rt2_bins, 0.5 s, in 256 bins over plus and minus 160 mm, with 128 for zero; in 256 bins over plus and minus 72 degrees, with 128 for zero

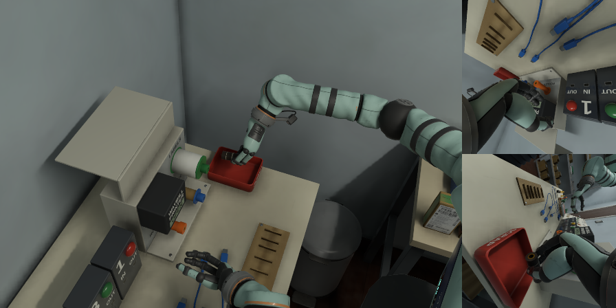R 609 -245 72, 44 14 -88, -30 95 0, 16, tips 13 25 104, 18 53 105, 3 52 105. L 512 110 164, 98 21 0, -16 73 67, 34, tips 13 -16 104, 18 -63 106, 4 -63 105. Base. Camera 245 416 968, 33 -56 -76, -84 -54 3

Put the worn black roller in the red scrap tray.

0 129 127 123 128 128 128 252 128 128 128 128 128 128 128 128 128 128 128 128 128 128 128 146 128 128 128 128 128 128 128 128 128 128 128 128
